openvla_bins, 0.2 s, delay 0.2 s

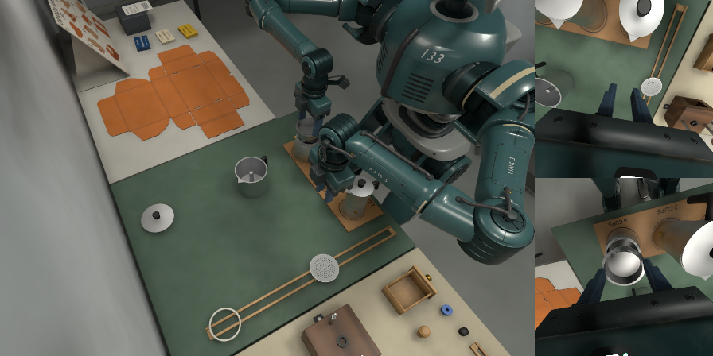R 120 -157 1028, 0 58 82, 48 72 -50, 65. L 137 34 847, 0 58 82, 46 73 -51, 26. Base. Camera 1674, 0 -58 -82

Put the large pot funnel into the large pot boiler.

130 131 134 133 134 123 133 128 128 128 128 128 128 61 128 128 128
